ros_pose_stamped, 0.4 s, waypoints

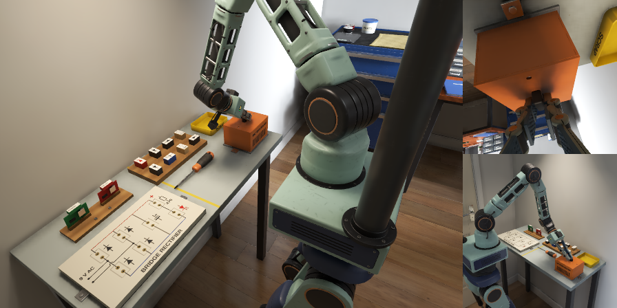R 423 -298 114, 2 -77 -64, 100 1 1, 13. Base. Camera -75 551 655, 45 -67 -59, -85 -53 -4
pose: {position: {x: 0.4231, y: -0.2977, z: 0.1143}, orientation: {x: 0.639, y: 0.643, z: -0.292, w: 0.305}}
gripper: {position: 0.0134}
base: {forward: 0.0000, left: 0.0000, turn_left: 0.000}

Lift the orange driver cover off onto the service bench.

pose: {position: {x: 0.4231, y: -0.2976, z: 0.1312}, orientation: {x: 0.639, y: 0.643, z: -0.291, w: 0.304}}
gripper: {position: 0.0003}
base: {forward: -0.0001, left: -0.0001, turn_left: 0.000}
